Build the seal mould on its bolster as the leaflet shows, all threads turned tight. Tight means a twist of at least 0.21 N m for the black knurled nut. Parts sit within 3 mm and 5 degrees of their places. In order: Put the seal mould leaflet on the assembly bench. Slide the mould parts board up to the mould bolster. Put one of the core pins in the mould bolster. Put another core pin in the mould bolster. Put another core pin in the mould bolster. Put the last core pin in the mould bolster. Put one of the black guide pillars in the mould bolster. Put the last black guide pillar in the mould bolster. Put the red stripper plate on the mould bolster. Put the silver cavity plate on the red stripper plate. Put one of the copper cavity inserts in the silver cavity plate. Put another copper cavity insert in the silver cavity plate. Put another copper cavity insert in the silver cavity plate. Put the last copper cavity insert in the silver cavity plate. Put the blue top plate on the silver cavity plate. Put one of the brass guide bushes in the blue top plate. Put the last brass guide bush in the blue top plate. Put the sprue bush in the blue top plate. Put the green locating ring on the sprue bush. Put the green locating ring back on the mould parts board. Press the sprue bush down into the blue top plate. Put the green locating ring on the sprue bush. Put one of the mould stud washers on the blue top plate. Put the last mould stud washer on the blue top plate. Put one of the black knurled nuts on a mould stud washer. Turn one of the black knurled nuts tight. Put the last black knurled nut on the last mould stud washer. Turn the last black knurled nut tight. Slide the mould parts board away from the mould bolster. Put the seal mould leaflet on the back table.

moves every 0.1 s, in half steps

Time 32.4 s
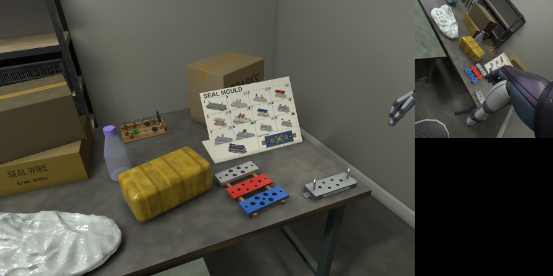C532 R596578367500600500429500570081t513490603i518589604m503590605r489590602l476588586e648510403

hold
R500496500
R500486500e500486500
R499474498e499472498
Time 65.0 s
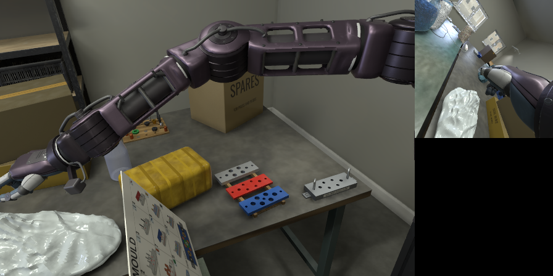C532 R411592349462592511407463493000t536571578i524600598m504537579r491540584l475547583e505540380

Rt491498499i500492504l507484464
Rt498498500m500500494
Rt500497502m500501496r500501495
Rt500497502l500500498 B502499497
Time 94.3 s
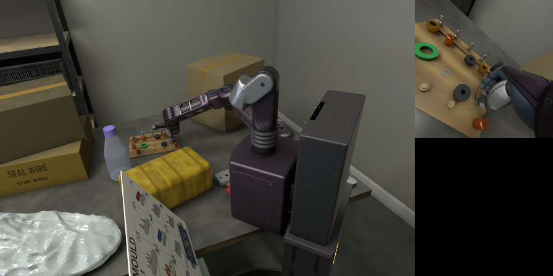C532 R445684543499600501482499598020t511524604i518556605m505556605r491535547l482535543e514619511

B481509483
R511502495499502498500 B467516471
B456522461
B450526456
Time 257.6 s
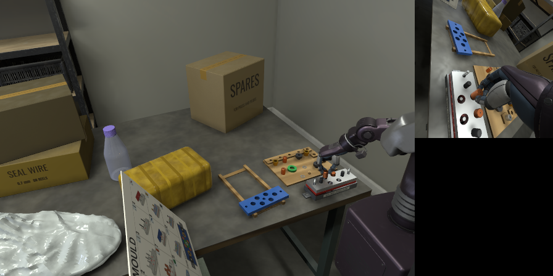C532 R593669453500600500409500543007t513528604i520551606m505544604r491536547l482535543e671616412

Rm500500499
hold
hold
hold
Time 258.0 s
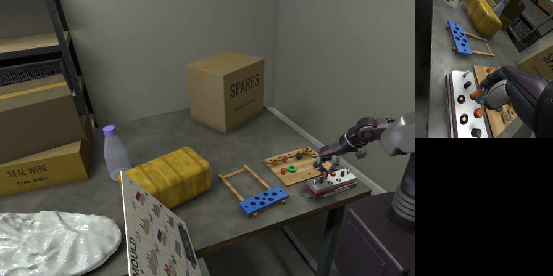C532 R593669453500600500409500542007t513528604i520551606m505544603r491536547l482535543e671616412

hold
R500500500499500502500
R500500500499500504500t502515495m500500501
R500500500498500506500
R500500500
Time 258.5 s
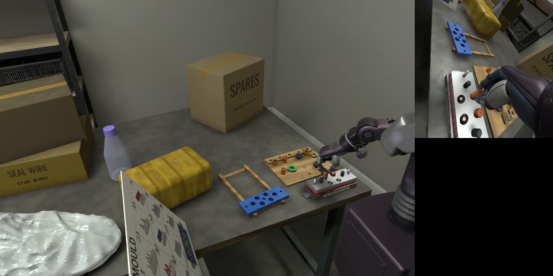C532 R593670453498600499409499542007t513529604i520551606m505545604r491536547l482535543e672617412

R500500500501500504500
R500500500500500506500
hold
R500502500499498504500
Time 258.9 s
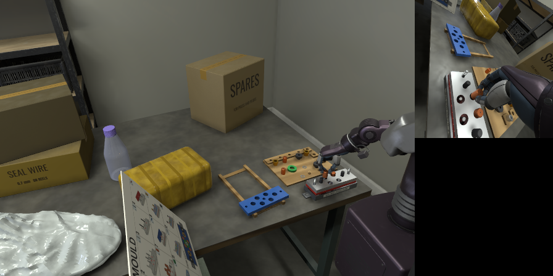C532 R593670453495600499410496542007t513529604i520551606m505545604r491536547l482535543e673618411

R498504499499498504500
R500506500
R499506497
R499508497
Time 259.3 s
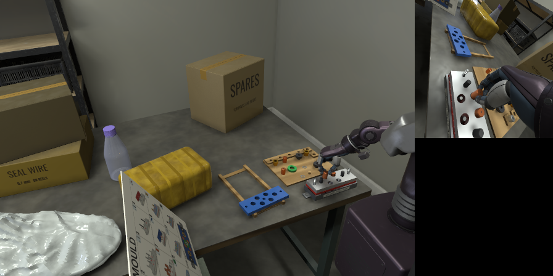C532 R593671453493600498409494542007t513529604i520551606m505545604r491536547l482535543e673619411

R499506497
hold
hold
hold
R498504499t502515494i498485494
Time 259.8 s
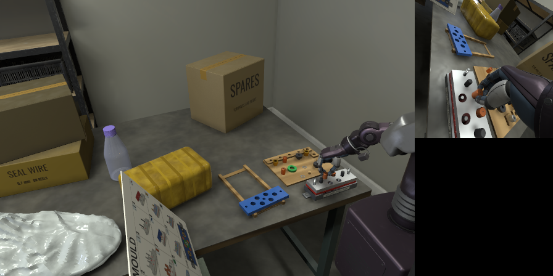C532 R593672453493600498409494542007t513529604i520551606m505545604r491536547l482535543e673619411

R498510499
R498512499
R498510499
R499506497
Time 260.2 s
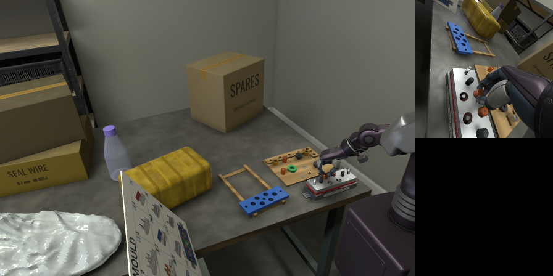C532 R593674453493600498409494542006t512529603i521551606m505545605r491536547l482535543e673620412

R499502497
hold
hold
Rt502507498i498492498
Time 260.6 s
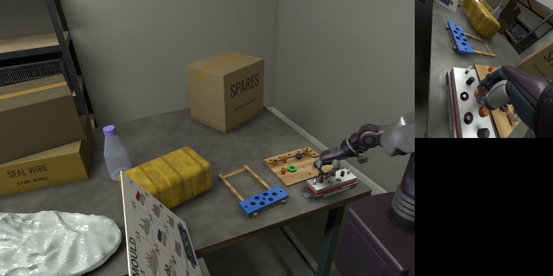C532 R593674453493600498409494542006t511529603i521551606m505545605r491536547l482535543e673620412

Rt499500500i500499500m500499500
Rt500498500i500502500m500502500
Rt500496500i500504499m500505500
Rt500496500i500504499m500506500
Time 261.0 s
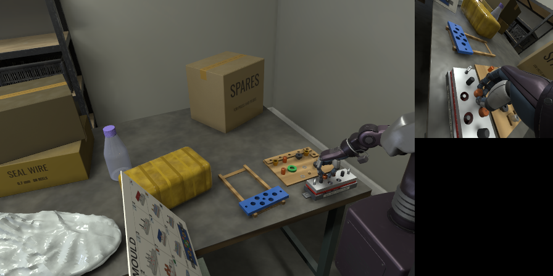C532 R593674453493600498409494542012t511527603i521554605m505548605r491536547l482535543e673620412

Rm500504500
Rt500497500
hold
Rt500497500
hold
Rt501498500
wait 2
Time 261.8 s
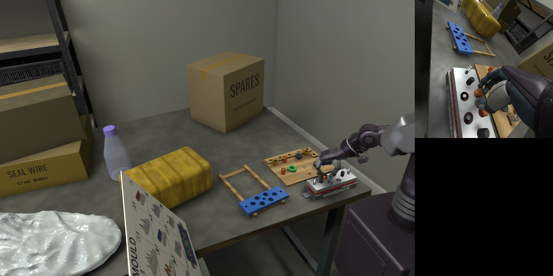C532 R593674453493600498409494542019t512522603i522556605m505551605r491536547l482535543e673620412

R491480503
R477462511500498500500t500499501i499501500m500505500r500500501l500500501
R449468527501488498500t500501501r501497503l500500503e453480535
R421490541502474494500t501500501i499501500m500505500r500498505l500499503
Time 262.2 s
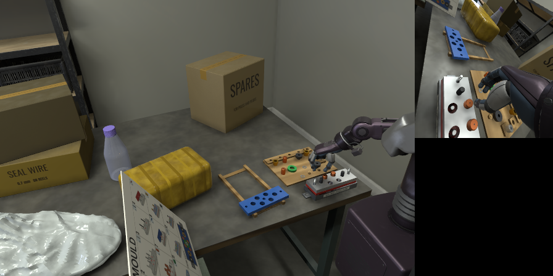C532 R586669457494600498407495536022t512522604i521557605m505555605r492534549l481535545e669618415

R404508552504468493500r500499503l501498505
R399516555504470495500t501499500m500502500r500500502l501499503
R405518551504472495500t500499500r500501503
R416518544504474495500l500500501
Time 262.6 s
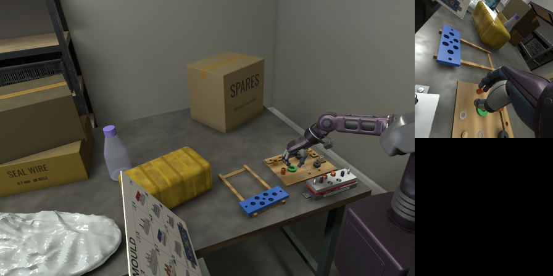C532 R566672468499600499401499515024t513521604i520558605m505558605r492534553l482534548e646621427

R441518531503482497500r500500503l500500501
R467516516503490499500
R487510506
R493504502
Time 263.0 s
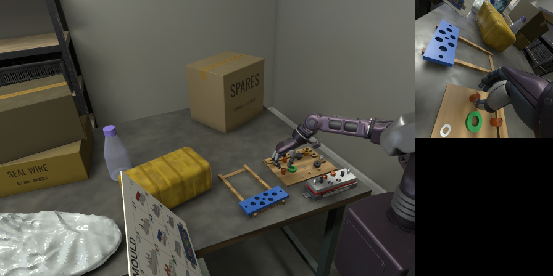C532 R560675472500600500400500508024t513521604i520558605m505558605r492534555l482534549e634626430

Rl500499501
R498500499
R499500497
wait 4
R500508500
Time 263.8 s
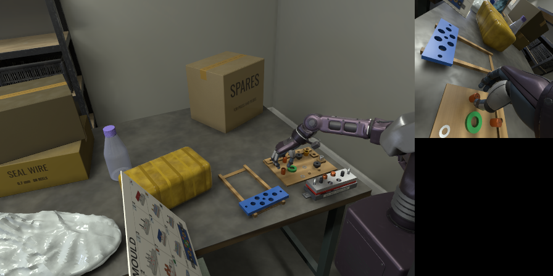C532 R560676472500600500400500508024t513521604i520558605m505558605r492534555l482533550e634626431

R502518501e497504501
R500520500
R499514497
R499508497
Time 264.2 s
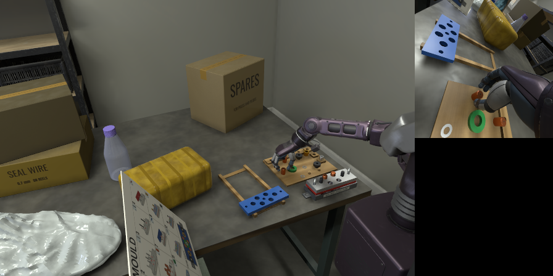C532 R560679472500600500400500508024t513521604i520558605m505558605r492534555l482533550e634627431

hold
hold
R499500497t500504500i500495500m500496500
hold
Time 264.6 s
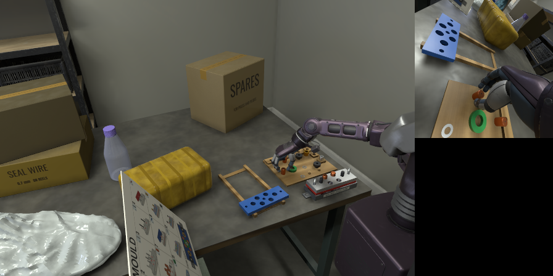C532 R560680472500600500400500508020t513523604i520555605m505556605r492534555l482533550e634627431

Rt500504500i500495500m500496500
Rt500504500i500495500m500496500
Ri500495500m500496500
Rt500504500i500495500m500496500
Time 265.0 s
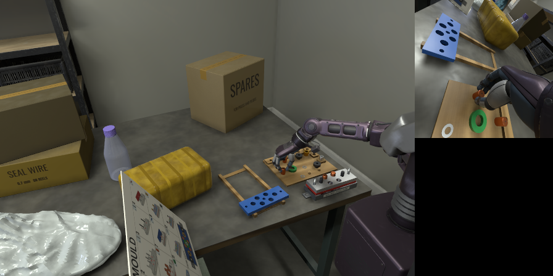C532 R560680472500600500400500508012t512526605i521550606m505551605r492534555l482533550e634627431

Rt500499500i499500500m500496500
Rt501504499i499497499m500499500
Rt501512496i498494498m500497498r500500498l501500498
Rt502517494i498492497m500495497
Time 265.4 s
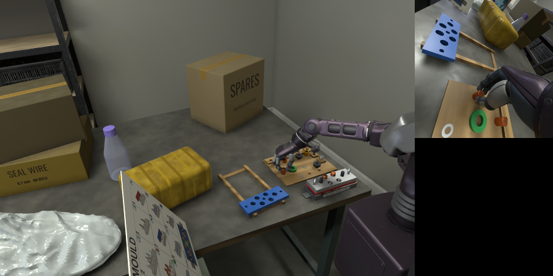C532 R560680472500600500400500508011t512527604i520550606m505550605r492534554l482533549e634627431

Rr500500497
Rt502515495i499491497m499494497l501500498
Ri499490496m499493497r500500498
Rt502515495r500500498l500500498
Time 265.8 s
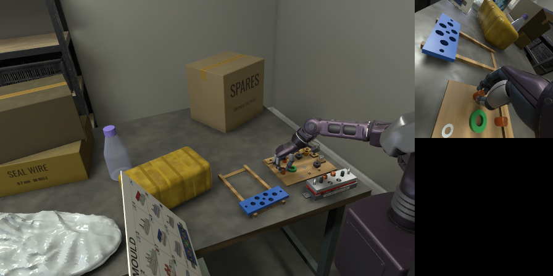C532 R560680472500600500400500508009t512528604i521549605m505550605r492534552l483533547e634627431

Rr500500498l500500498
Rt502516495r500500498
Rr500500498l500501498
Rt502517494m500493497r500501498
R499498497
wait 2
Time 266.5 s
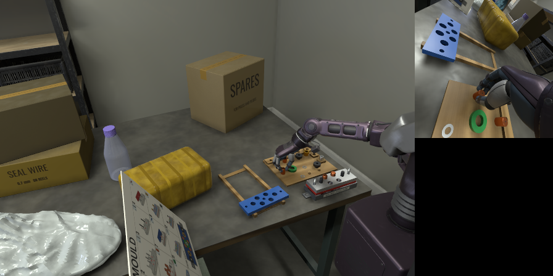C532 R560680472500600500400500508009t512528604i521549605m505550605r492534548l482534544e634627431

R504486493500504500500t502516494i497491497r500501499l500501499
R514476490500508500500
R527472484501520498500
R540476475500532500500
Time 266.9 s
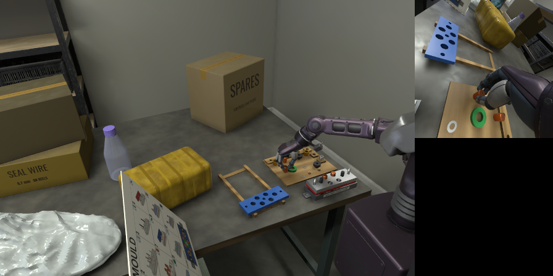C532 R563676471500600500401500515009t512529604i520549606m505550605r492535547l482535543e639624430

R548476470500540500500
R551476468500540500500
R551476468500540500500e557446468
R551478468500540500500
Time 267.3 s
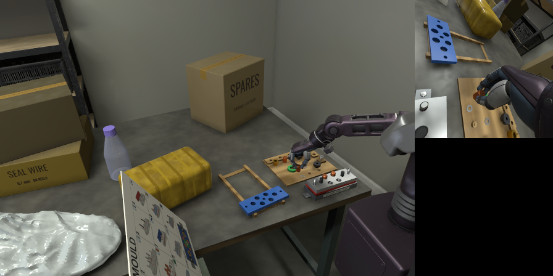C532 R574672465500600501409500542009t512529604i520549606m505550605r492535547l482535543e652614424

R551478467498542499500
R551478467498542499500
R551476468500540500500
R551476468500542500500
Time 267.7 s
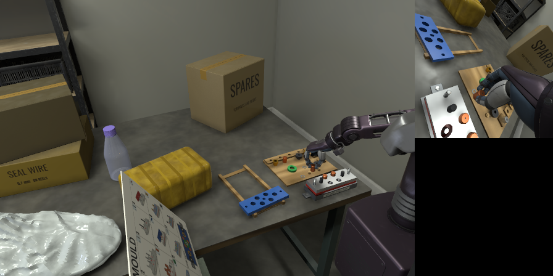C532 R585667458500600501425500566009t512529604i520549606m505550605r492535547l482535543e662607417

R550478470498542499500
R550480470498540499500
R545484473500540500500
R540490473500540500500e525494475
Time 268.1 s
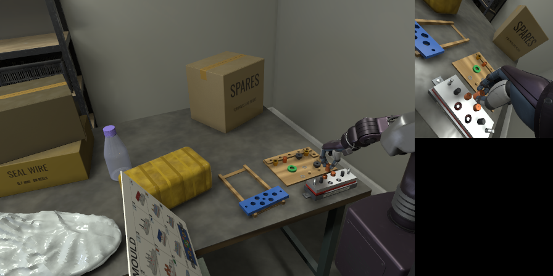C532 R595664453500600500448499585009t512529604i520549606m505550605r492535547l482535543e670606410

R537502477500534500500e520498479
R535514478498528499500
R524526485
R511534491
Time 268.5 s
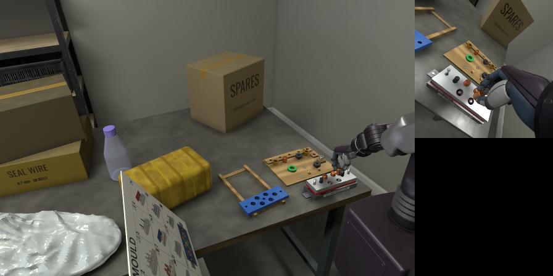C532 R602666448499600500465500594009t512529604i520549606m505550605r492535547l482535543e674607407

R504524495501500498500
hold
hold
hold
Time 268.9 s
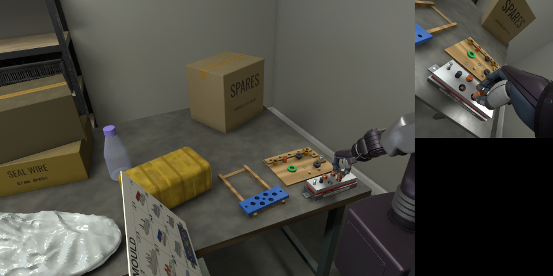C532 R603669448500600500465500594009t512529604i520549606m505550605r492535547l482535543e675609407

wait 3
Rt501515495i498489496r499501499
R498500499
hold
R499500497501500503500
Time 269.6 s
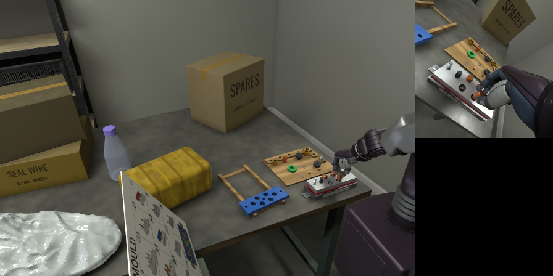C532 R603669448500600500465500594009t512528604i520548605m505550605r491536547l482535543e675609407

R499500497503500505500
R499502497
R499502497503502503500
R499502497503502503500
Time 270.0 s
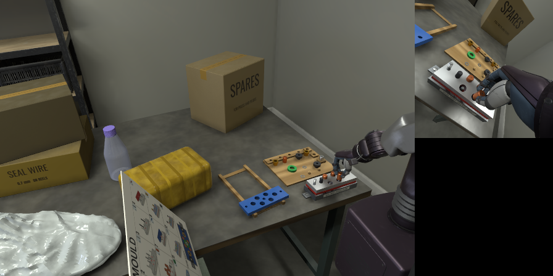C532 R603670448497600502466497594009t511528604i520548605m505550605r491536547l482535543e676610406

R499502497503500503500
R499504497501500503500
R499506497
R498508499
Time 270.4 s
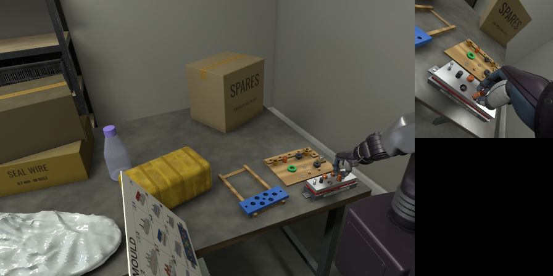C532 R603671448495600503466496594009t511528604i520548605m505550605r491536547l482535543e677611406

R498508499
hold
hold
Rt503516494i498491496
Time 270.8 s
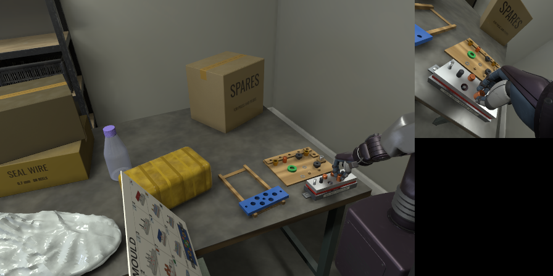C532 R603672448495600503466496594009t511528604i521548605m505550605r491536547l482535543e676612406

hold
R501500498
R499504497
R498508499
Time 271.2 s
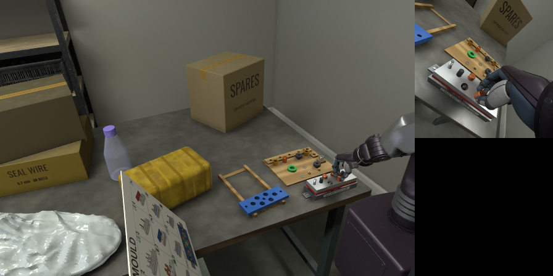C532 R603672448495600503466496594008t512528604i521549605m505550605r491536547l482535543e677612406

R498512499
R499512497
R499508497
hold
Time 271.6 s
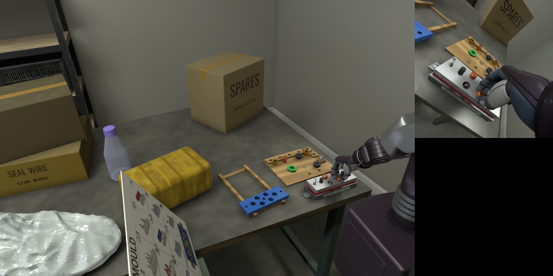C532 R603674448495600503466495594008t512529604i521549605m505550605r491536547l482535543e676613407

hold
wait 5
Rt501509497i498494498m500495498
Rt500502500i500499500m500499500
Rt500498500i500502500m500502500
